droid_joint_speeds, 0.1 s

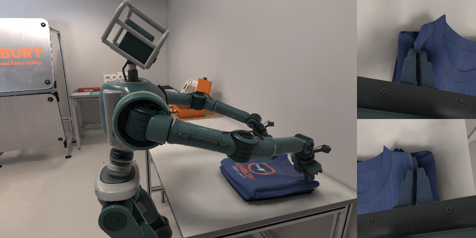R joints 74 14 -78 34 -101 52 13, 726 -166 72, 46 21 -86, 11 -98 -18, 4. L joints 83 7 -105 43 -101 47 50, 704 69 72, 50 -10 -86, 4 -99 13, 4. Torso joints 423. Base. Camera 30 -895 581, 18 94 -28, 98 -19 -1

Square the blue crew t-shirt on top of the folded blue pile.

[0.00, 0.00, 0.00, 0.00, 0.00, 0.00, 0.00, 0.95, 0.00, 0.00, 0.00, 0.00, 0.00, 0.00, 0.00, 1.00, 0.000, 0.000, 0.000, 0.00]
